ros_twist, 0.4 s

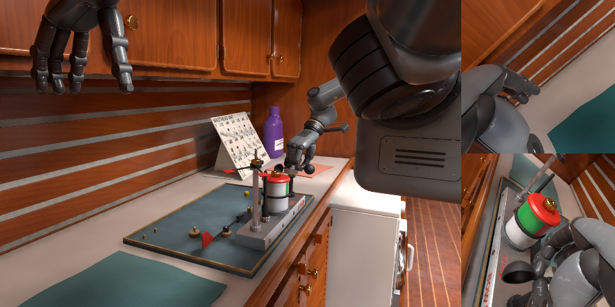R 366 -350 132, 11 11 -99, 31 94 14, 0, tips 17 37 107, 24 51 109, 6 45 67, -13 42 59. L 428 335 398, 1 0 -100, -100 0 -1, 96, tips 17 13 122, 29 -106 123, 6 -107 125, -18 -107 121. Base. Camera 48 630 390, 49 -85 -20, -87 -50 -1

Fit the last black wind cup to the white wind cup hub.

right_twist: {linear: {x: 0.014, y: -0.030, z: 0.000}, angular: {x: -0.01, y: 0.01, z: 1.29}}
right_gripper: {position: 0.000}
right_thumb: {thumb_x: 0.003, thumb_y: 0.006, thumb_z: -0.002}
right_index: {index_x: 0.000, index_y: -0.005, index_z: -0.004}
right_middle: {middle_x: 0.000, middle_y: 0.000, middle_z: -0.003}
right_ring: {ring_x: 0.000, ring_y: 0.003, ring_z: -0.006}
left_twist: {linear: {x: 0.000, y: 0.000, z: 0.000}, angular: {x: 0.00, y: 0.00, z: 0.00}}
left_gripper: {position: 0.096}
left_thumb: {thumb_x: 0.000, thumb_y: 0.000, thumb_z: 0.000}
left_index: {index_x: 0.000, index_y: 0.000, index_z: 0.000}
left_middle: {middle_x: 0.000, middle_y: 0.000, middle_z: 0.000}
left_ring: {ring_x: 0.000, ring_y: 0.000, ring_z: 0.000}
cmd_vel: {linear: {x: 0.000, y: 0.000}, angular: {z: 0.000}}
